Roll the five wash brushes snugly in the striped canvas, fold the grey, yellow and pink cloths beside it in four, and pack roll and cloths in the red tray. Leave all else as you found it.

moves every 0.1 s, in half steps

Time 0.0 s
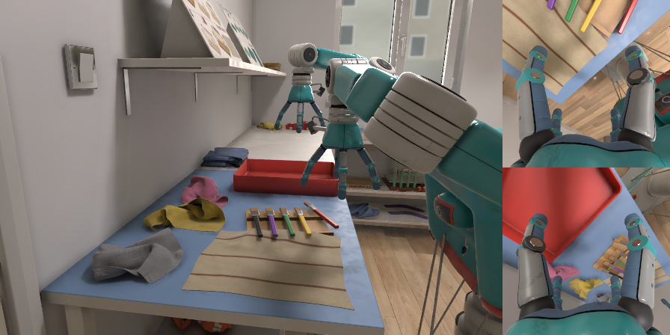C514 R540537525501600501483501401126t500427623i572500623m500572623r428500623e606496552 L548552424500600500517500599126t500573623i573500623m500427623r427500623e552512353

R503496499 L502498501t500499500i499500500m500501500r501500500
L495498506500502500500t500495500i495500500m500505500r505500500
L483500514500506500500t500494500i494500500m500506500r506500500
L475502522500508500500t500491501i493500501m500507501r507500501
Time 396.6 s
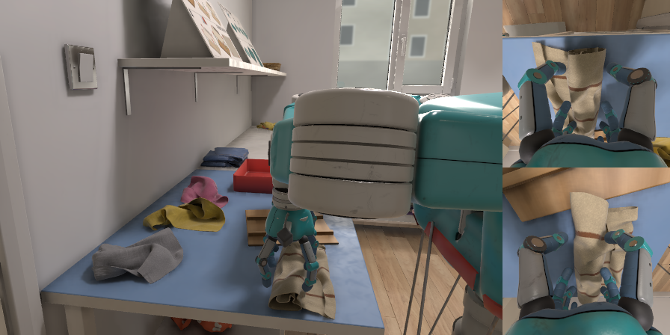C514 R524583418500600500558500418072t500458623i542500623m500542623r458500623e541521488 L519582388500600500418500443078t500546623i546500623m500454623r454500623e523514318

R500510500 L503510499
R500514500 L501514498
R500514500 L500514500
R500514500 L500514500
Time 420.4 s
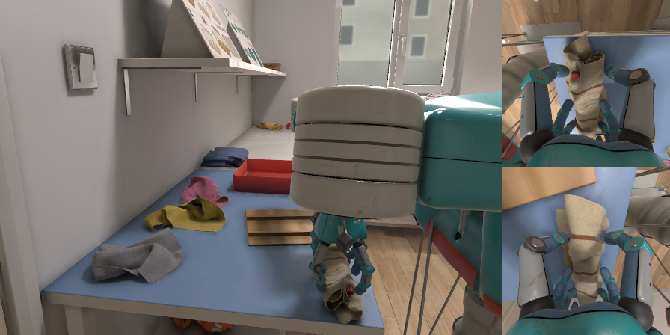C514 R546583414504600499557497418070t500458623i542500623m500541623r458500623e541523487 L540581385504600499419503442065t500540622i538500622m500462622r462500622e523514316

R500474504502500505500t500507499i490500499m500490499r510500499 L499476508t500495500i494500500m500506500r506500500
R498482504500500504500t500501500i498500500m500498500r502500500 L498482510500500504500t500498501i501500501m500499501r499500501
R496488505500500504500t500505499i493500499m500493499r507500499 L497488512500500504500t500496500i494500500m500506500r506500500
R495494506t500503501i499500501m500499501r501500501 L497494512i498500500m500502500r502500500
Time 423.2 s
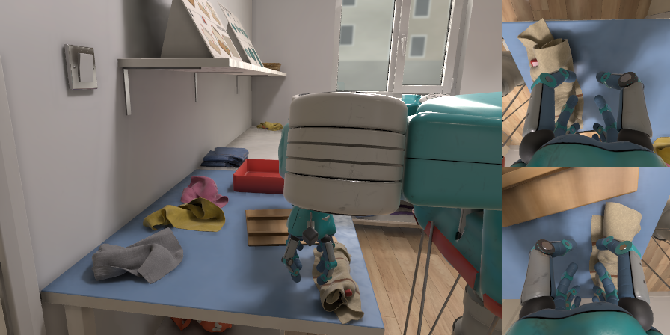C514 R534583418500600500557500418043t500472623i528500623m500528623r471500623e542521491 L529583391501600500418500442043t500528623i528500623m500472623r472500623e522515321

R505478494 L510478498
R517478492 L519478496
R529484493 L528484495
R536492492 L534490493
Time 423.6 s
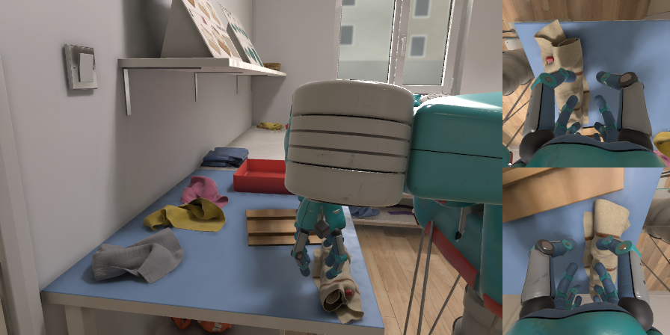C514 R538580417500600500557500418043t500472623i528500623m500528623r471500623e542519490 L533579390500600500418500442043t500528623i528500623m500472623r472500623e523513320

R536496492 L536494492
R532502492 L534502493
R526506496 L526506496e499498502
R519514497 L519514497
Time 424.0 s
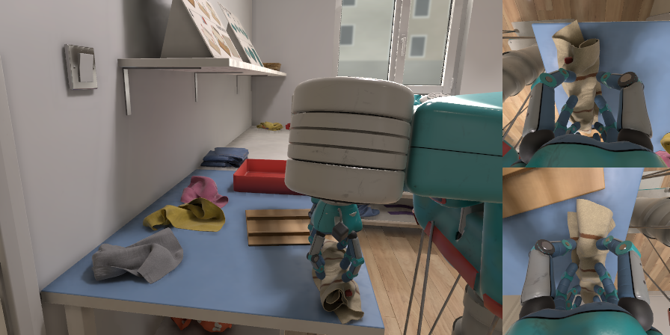C514 R544581416500600500557500418043t500472623i528500623m500528623r471500623e541520488 L539581389499600500418500442043t500528623i528500623m500472623r472500623e523512320

R510518498 L509516500
R503518499 L503518499
R500514500 L500514500
R495508502 L497508501
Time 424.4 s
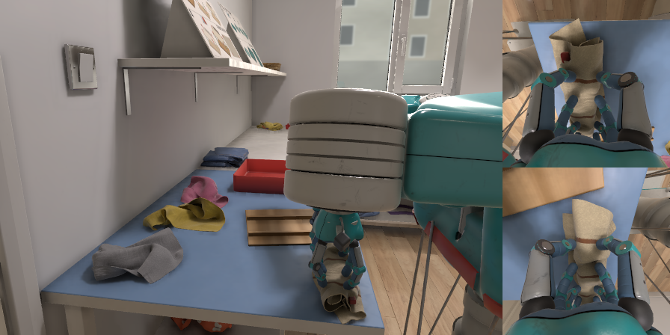C514 R545585416500600500557500418043t500472623i528500623m500528623r471500623e541522488 L539584389500600500418500442043t500528623i529500623m500472623r472500623e522514321

R490502502 L490502502
R486498502 L486500502
R483496503 L483500503m500499500
R483496503 L481500503
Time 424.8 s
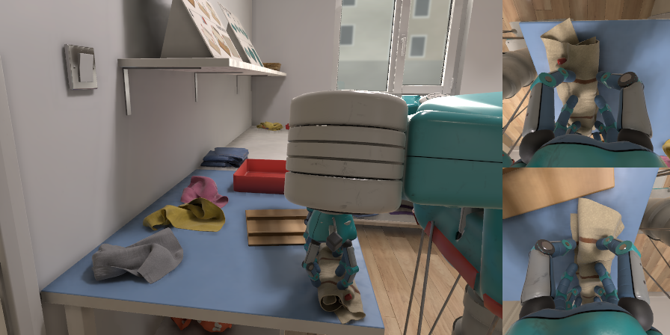C514 R541585416500600500557500418043t500472623i528500623m500528623r471500623e541523489 L536584390500600500418500442043t500528623i529500623m500472623r472500623e522515321

R483496503 L481498503
R483496503 L483498503m500499501
R483496503 L483498503m500499501
R483498503 L483498503
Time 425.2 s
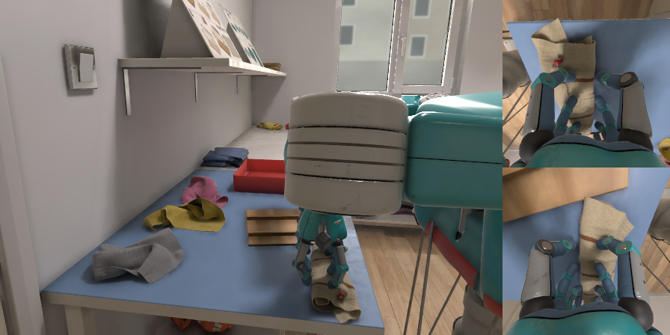C514 R537585417500600500557500418043t500472623i528500623m500528623r471500623e541523489 L532584390500600500418500442044t500528623i529500623m500471623r472500623e522515321

R483498503 L481498503
R483498503 L481500503
R483496503 L483500503
L490498502m500501500
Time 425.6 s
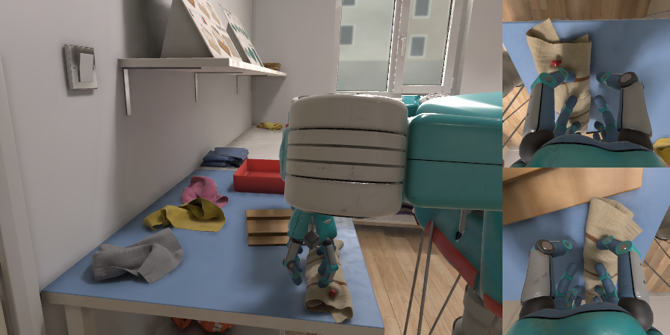C514 R534585418500600500557500418043t500472623i528500623m500528623r471500623e542523490 L528584391500600500418500442045t500528623i529500623m500470623r472500623e522515321

hold
R500498500
hold
hold
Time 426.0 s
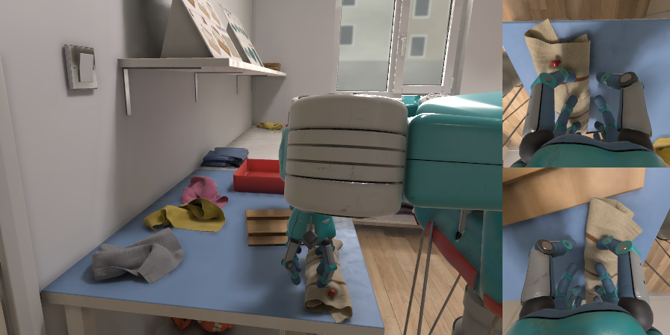C514 R533585418500600500557500418043t500472623i528500623m500528623r471500623e542523490 L528584391500600500418500442044t500528623i529500623m500471623r472500623e522515321

hold
hold
L503490499502500501500
L502480496504500500500
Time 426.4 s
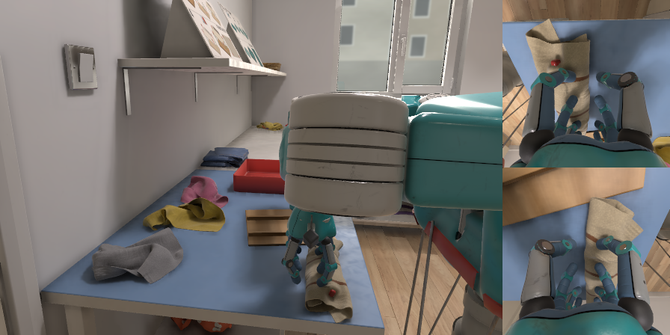C514 R533585418500600500557500418043t500472623i528500623m500528623r471500623e542523490 L528583391500600501418500442044t500528623i529500623m500471623r472500623e522515320

L502476495507500499500
L504476491512500499500
L504478486514502498500
L505480483514500498500
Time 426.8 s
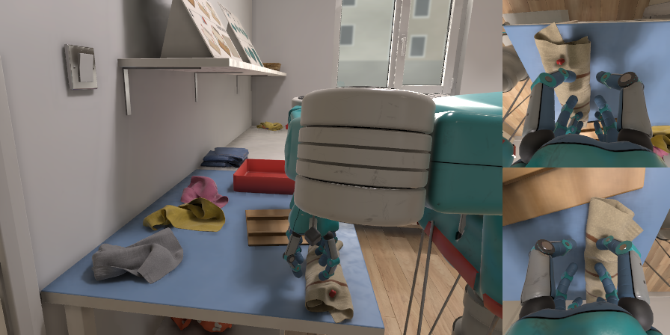C514 R533585418500600500557500418043t500472623i528500623m500528623r471500623e542523490 L529579389501600509418506443044t500528623i529500623m500471623r472500623e524514314

L505482483514500498500
L506486481514500498500
L506492476514500498500
L506496476514500498500
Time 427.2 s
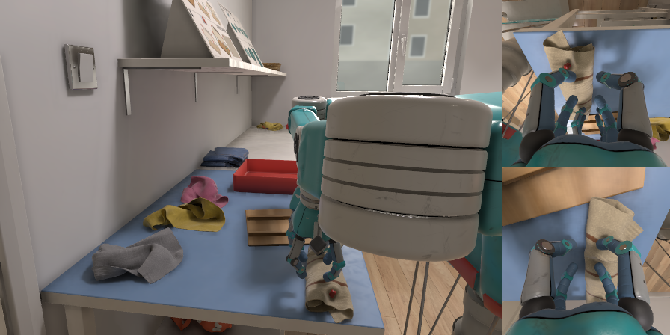C514 R533585418500600500557500418043t500472623i528500623m500528623r471500623e542523490 L530577385503598520418514444044t500528623i529500623m500471623r472500623e527514304

L505502478515500496500
L506508481514500498500
L505514485514500498500
L505518489514500498500
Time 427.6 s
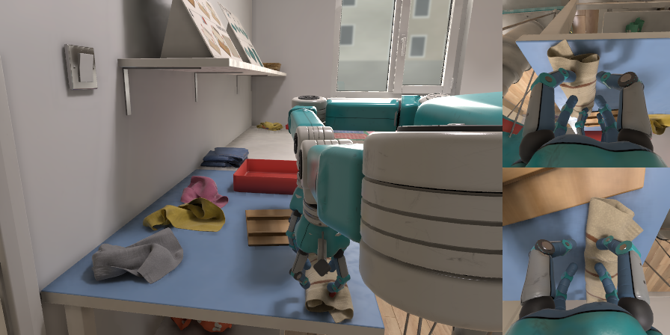C514 R533585418500600500557500418043t500472623i528500623m500528623r471500623e542523490 L531579381505595530419521446044t500528623i529500623m500471623r472500623e530517294

L502520495510500498500
L503518499505500498500
L503512503
L502506505
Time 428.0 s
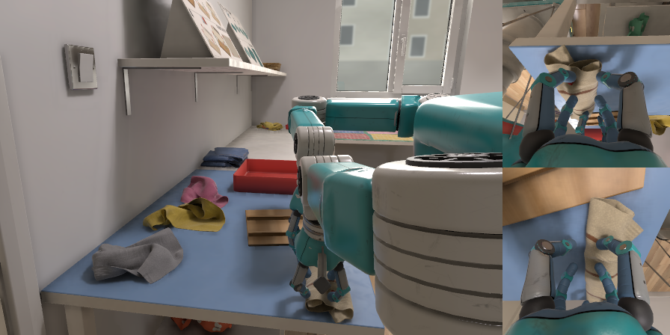C514 R533585418500600500557500418043t500472623i528500623m500528623r471500623e542523490 L531583381506594534419524447044t500528623i529500623m500471623r472500623e532521292

L503500508
L504498511e493492510
L504496511e494494515
L504496511
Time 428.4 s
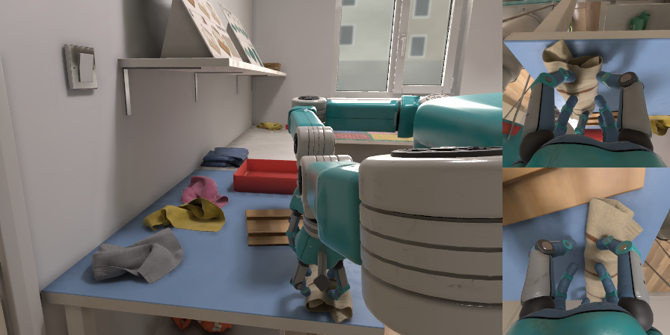C514 R533585418500600500557500418043t500472623i528500623m500528623r471500623e542523490 L531583384506594534419524447044t500528623i529500623m500471623r472500623e530520294

L503498512
R503498499 L503500512
L503498512
L504496511
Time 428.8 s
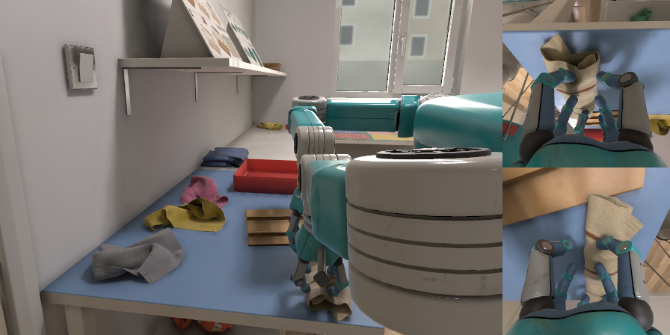C514 R533585418500600500557500418043t500472623i528500623m500528623r471500623e542523490 L532583386506594534419524446044t500528623i529500623m500471623r472500623e529521296

L504496511
L502496510
L502498505
hold
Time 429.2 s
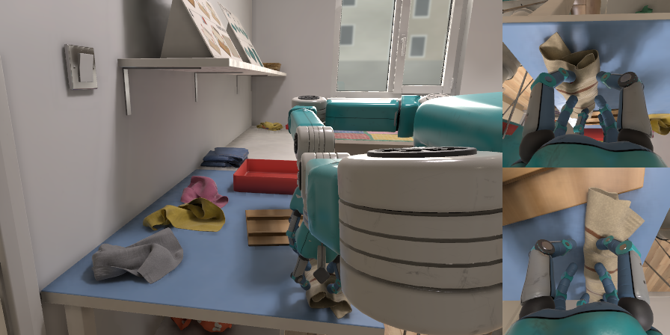C514 R533585418500600500557500418043t500472623i528500623m500528623r471500623e542523490 L532583388506594534419524447044t500528623i529500623m500471623r472500623e528521298

hold
hold
hold
Li499500500
L501496498
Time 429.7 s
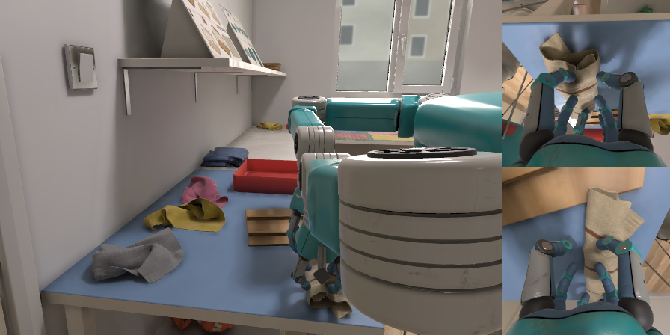C514 R534585418500600500557500418043t500472623i528500623m500528623r471500623e542523490 L532583388506594534419524447044t500528623i529500623m500471623r472500623e528521298

L501490494
L500482491
L495472491
L494468493
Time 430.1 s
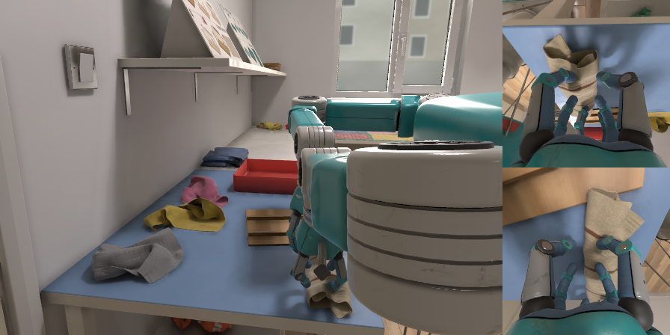C514 R534585418500600500557500418043t500472623i528500623m500528623r471500623e542523490 L532580386506594534419524447044t500528623i528500623m500471623r472500623e529519296

L495476496
hold
hold
L502498501
R500494500 L499494502
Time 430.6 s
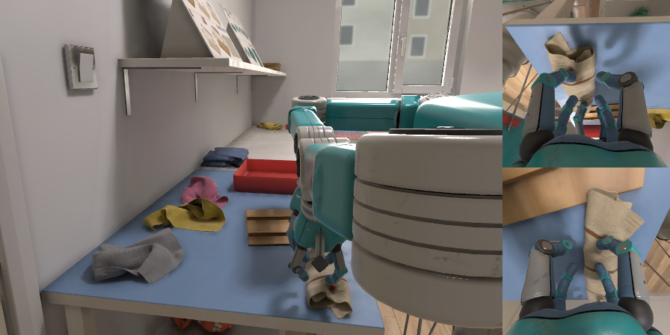C514 R533585418500600500557500418043t500472623i528500623m500528623r471500623e542523490 L531578386506594534419524447044t500528623i528500623m500471623r472500623e530518296

R497470501 L485476504
R490444502 L467460505499500502500
R478436505 L453458508496500509500
R465442511501500503500 L446466509494498515500
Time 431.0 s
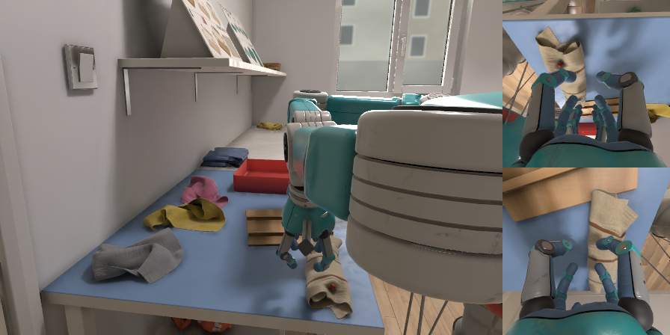C514 R531576418500600500557500418043t500472623i528500623m500528623r471500623e542518490 L524571387504594533419522446044t500528623i528500623m500471623r472500623e529515297

R452452514501500507500e504466502 L442474512493498516500
R447462516502500514500 L440480513493498516500
R442472518503500517500 L438486512493498516500
R439480519503500517500 L438490512493496516500
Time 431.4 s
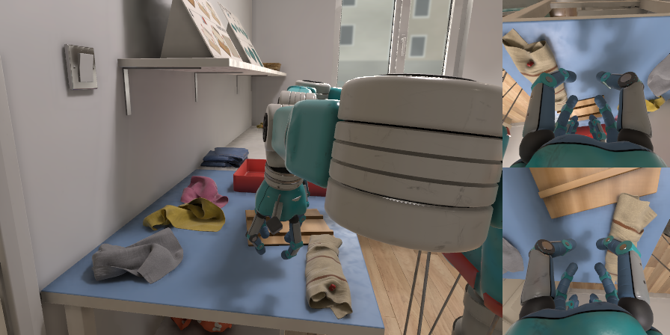C514 R519568421492600501557506418043t500472623i528500623m500528623r471500623e543512491 L511568389492596527418509444044t500528623i528500623m500471623r472500623e527511303

R437484518503500517500 L438490512495496517500
R437488518503500517500 L439492510493498516500
R436490520503500517500 L437492509492498518500
R437494518503500517500 L438494512493498516500e493492530
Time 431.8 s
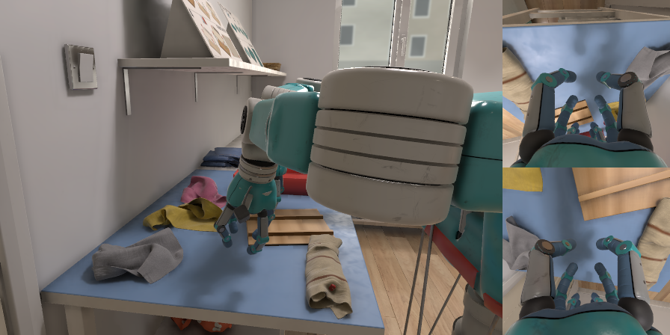C514 R505566425480598504556514418043t500472623i528500623m500528623r471500623e543511491 L497566391480596522418496442044t500528623i528500623m500471623r472500623e525510309

R437498518503500517500 L438496512493498516500e492492532
R437500518503500517500 L438498512493498516500e492496532
R437500518502500516500 L438498512493496516500
R437502518502500516500 L438498512492496518500
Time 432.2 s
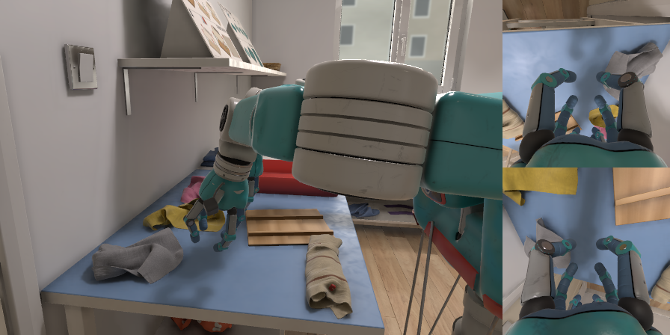C514 R491566429469595506554523419043t500472623i528500623m500528623r471500623e542512490 L483566393469594516421484441044t500528623i528500623m500471623r472500623e524509317

R436504520503500519500e498504495 L438500512492498518500
R436504520503500519500e497502492 L438500512495498517500
R436504520503500517500 L439502510495498517500
R441506520504500515500 L441502509493498516500
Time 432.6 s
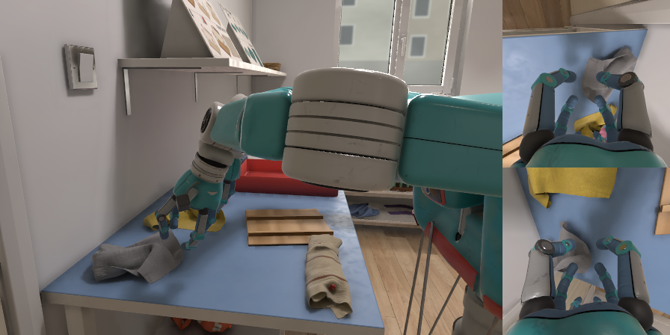C514 R476568434457590507551531419043t500472623i528500623m500528623r471500623e542513489 L469567395457590510425471441044t500528623i528500623m500471623r472500623e522511324

R464502512502500510500 L464498508495498511500
hold
R503496499 L503496499
hold
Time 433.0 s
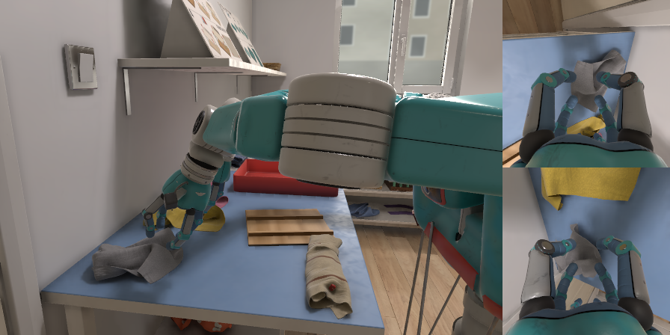C514 R471568435453588508549534420043t500472623i528500623m500528623r471500623e541514488 L464567396453588508427466441044t500528623i528500623m500471623r472500623e522511328

L500502500500502500500
L490514507499512497500
L481528513499522497500
L477536516499528497500
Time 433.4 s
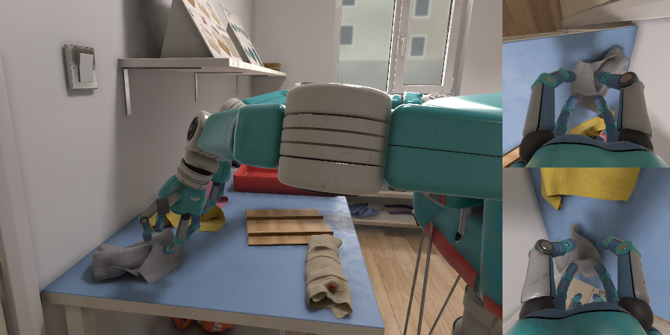C514 R471568435453588508549534420043t500472623i528500623m500528623r471500623e541514488 L462570398455589511422467448044t500528623i528500623m500471623r472500623e522514329

L477536518499530497500
L477534516500530496500
L479534517500528496500
L477536518499528497500
